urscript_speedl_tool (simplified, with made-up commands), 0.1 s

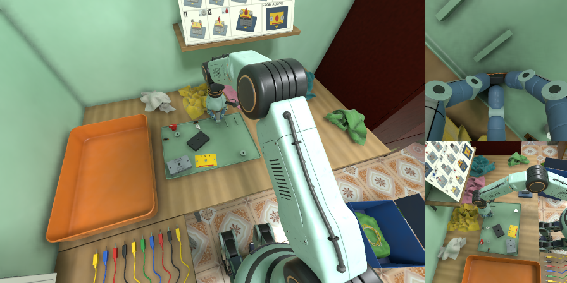R 24 613 551, 8 100 -4, -80 4 -60, 11, tips 0 -16 147, 17 10 147, -5 3 146. Base. Camera 633, 0 83 56, 100 0 0

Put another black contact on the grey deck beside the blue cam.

speedl(in_tool([0.000, 0.000, 0.000, 0.00, 0.00, 0.00]), a=5)
rq_move(255)
set_thumb([0.000, 0.000, 0.000])
set_index([0.000, 0.000, 0.000])
set_middle([0.002, -0.001, -0.013])
set_base([0.000, 0.000, 0.00])
